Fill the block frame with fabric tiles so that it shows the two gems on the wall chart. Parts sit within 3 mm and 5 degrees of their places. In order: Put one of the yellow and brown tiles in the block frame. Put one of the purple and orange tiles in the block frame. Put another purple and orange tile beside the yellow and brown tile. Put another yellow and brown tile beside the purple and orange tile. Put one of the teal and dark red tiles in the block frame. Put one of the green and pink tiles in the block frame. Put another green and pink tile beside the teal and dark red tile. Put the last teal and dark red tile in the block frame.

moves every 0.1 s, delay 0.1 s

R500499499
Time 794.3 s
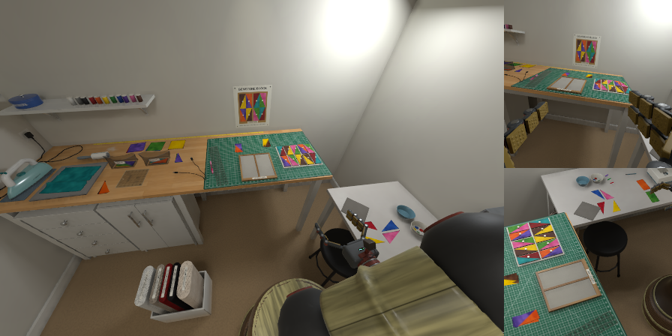C544 R584654339477516596596486525132e562547262

B502499500
B506498500
B511496500
R499499501 B517495500
B524493500
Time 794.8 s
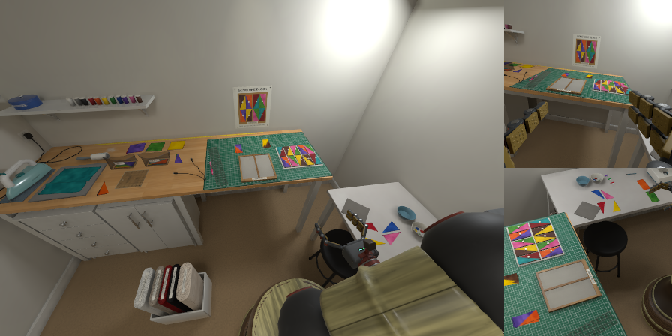C543 R584654339477515596596486525132e562547263

B529491500
B534488500
B539487500
B543486500
B547485500
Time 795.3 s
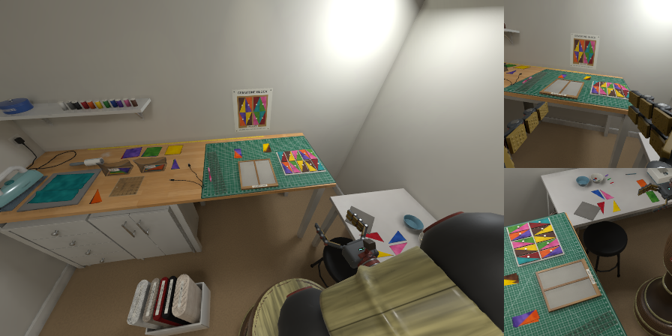C544 R583654339477516596596486525132e562547263

B550484500
B552483500
B553482499
B555482499
B555482500
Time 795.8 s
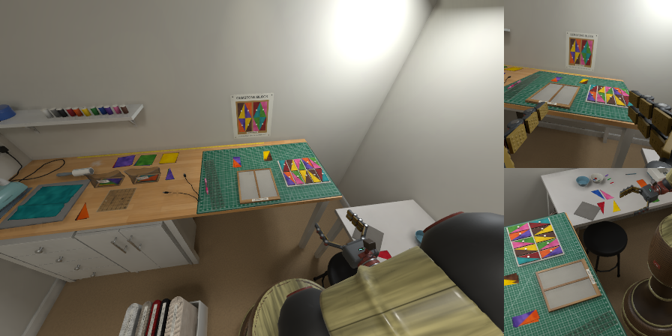C544 R584654339477516596596486525132e562547263

B554483500
B553483500
B552483500
B549484500
B545485500
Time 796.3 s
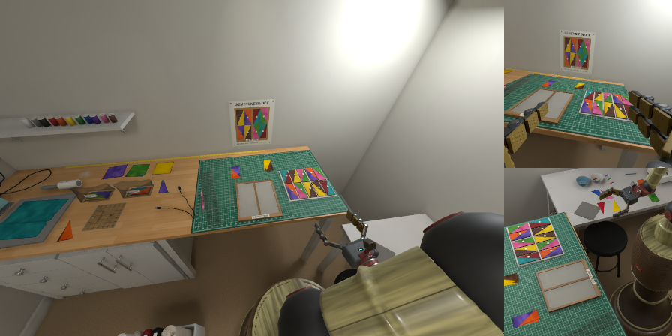C544 R584655339477516596596486525132e562547262

B541487500
B538488500
B533490500
B527491500
B521493500
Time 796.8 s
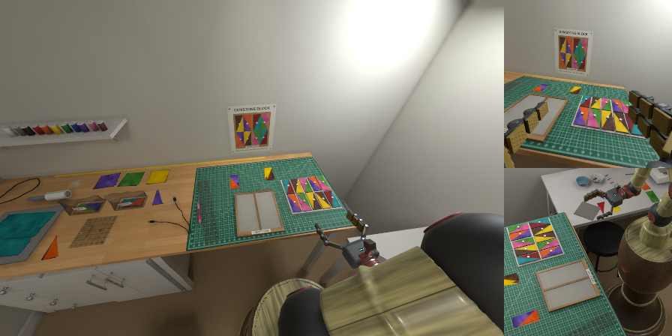C544 R584655338477516596596486525132e562547261

B516495500
B510497500
hold
hold
hold
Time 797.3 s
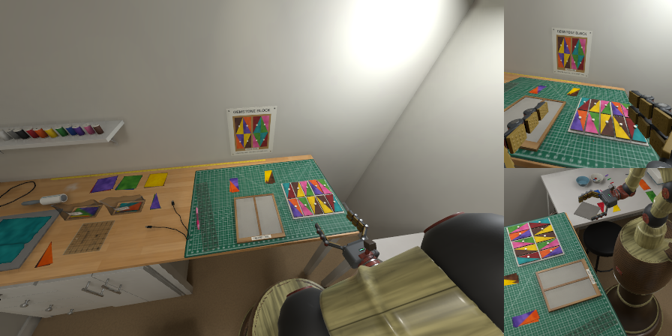C544 R584654338477516596596486525132e562547262

hold
hold
R499500501499498500460
R498500503499496500460
R497501506497493500460
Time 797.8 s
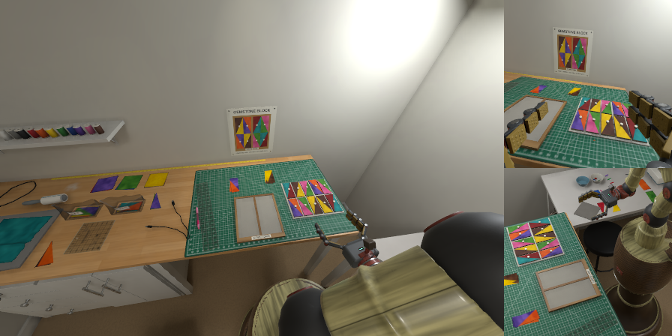C544 R583655340475517595595486528132e563547263

R495503510495490501500
R494506514493486500500
R493509518491483500460
R492510520490480499460
R492512522488479497460
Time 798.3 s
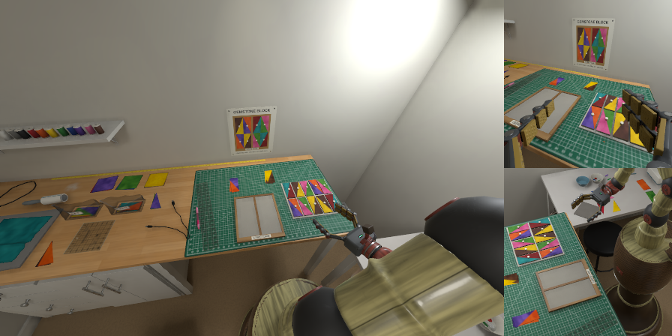C544 R580659348451528582584492553107e569547270

R493513522487479496460
R494513523487479494460
R495513523487479493460
R496514524487480491460
R497514525488481490463
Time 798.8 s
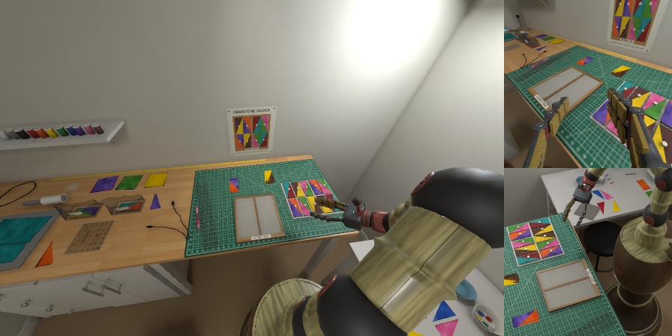C544 R577667361429551549557502582061e576550286

R498514526489482488500
R499515528489483486500
R500515530490483485500
R501515533491483483500
R501515535493484482500
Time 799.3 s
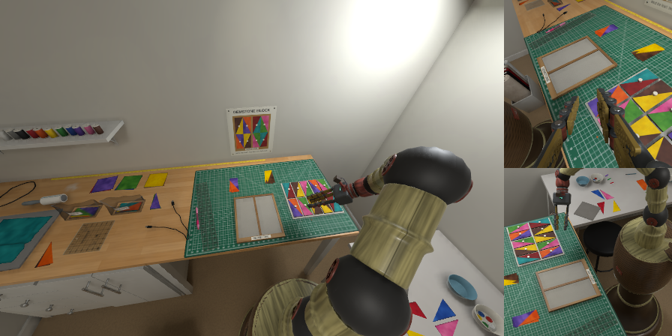C544 R577676377434574513530510595033e576555304

R500515537495485481500
R500516539496485480500
R500517543498486479500
R499520545501487479500
R497524545503488480500
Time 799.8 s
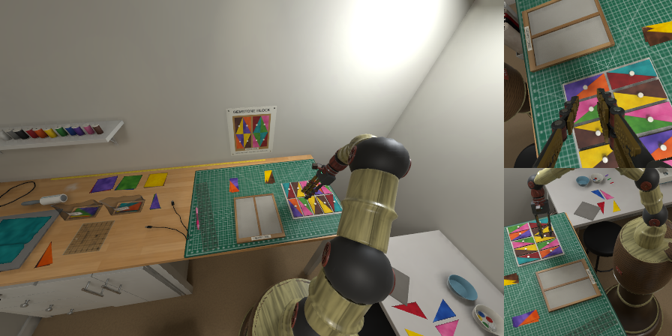C544 R578686398463593492507511599033e569563322

R495525544504488481500
R494523541506489482500
R493520538507491484500
R493514531507493487500
R494509525506494490500
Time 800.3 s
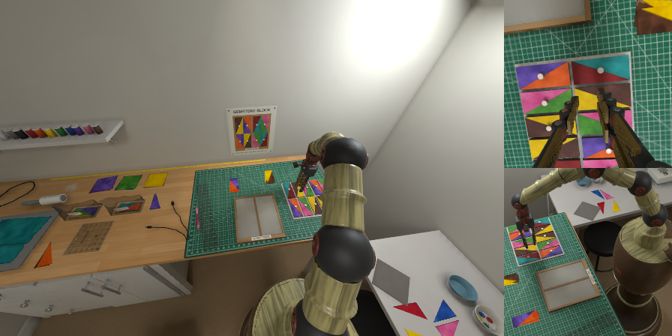C544 R575698419493600495491504600033e559572334

R496503517505496494500
R497501509504498496500
R499499503502499498500
hold
hold
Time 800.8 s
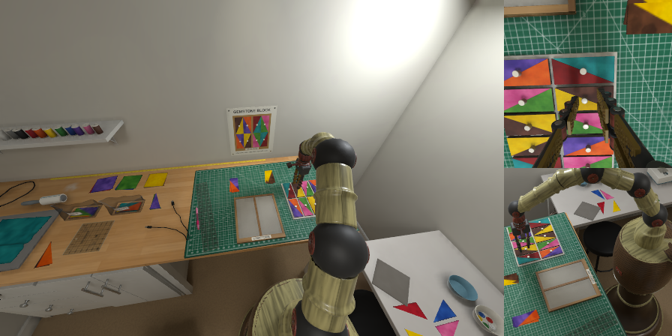C544 R574699425500600500487500599033e557574337

R499498498
R499498498
hold
R499497498
R499497497
R499497497
hold
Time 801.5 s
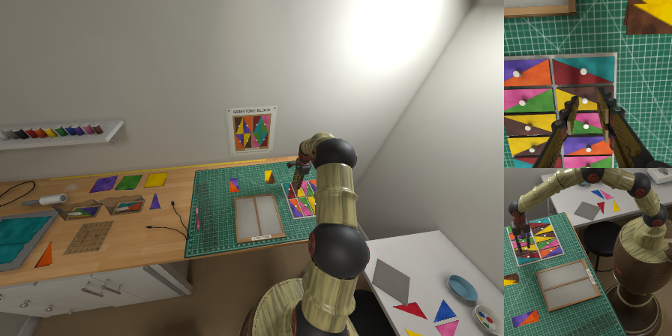C544 R574699424500600500487500599033e556573336

hold
R504504497
R508510495500501500500
R507513495
R502511497
R499509498
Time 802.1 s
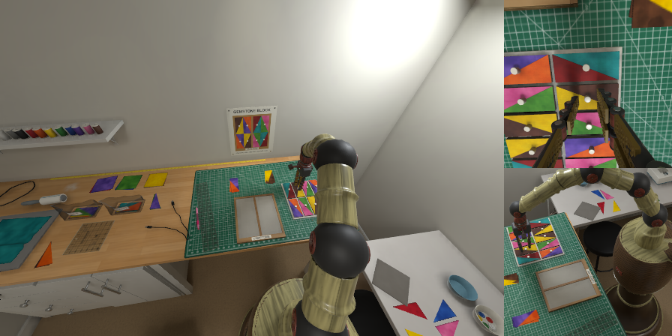C544 R577703423500600500488500599033e558575337

R498507498
hold
hold
R499500499500500500467
hold
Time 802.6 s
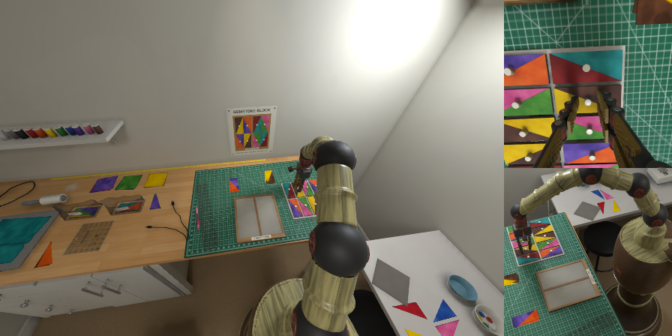C544 R576706423500600500488500599032e558576338

hold
hold
hold
hold
R500499497
hold
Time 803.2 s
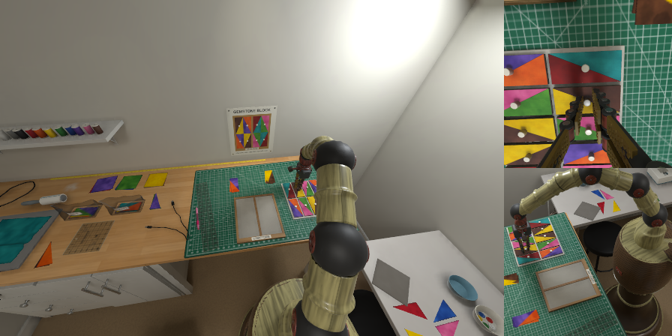C544 R576706423500600500488500599011e558576338

hold
hold
R499497498
R499493498
R499486499
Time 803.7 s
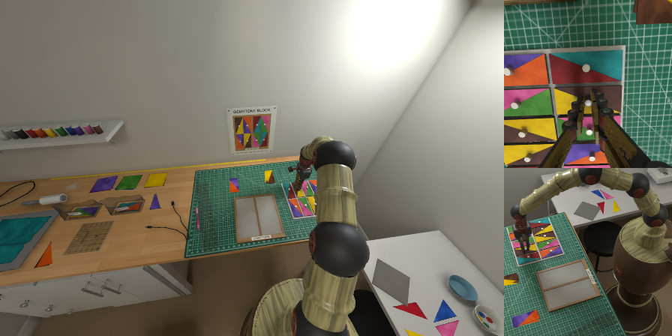C544 R576706423500600500488500599010e558576337

R497478498
R493474496
R483476493
R474481489
R463489484
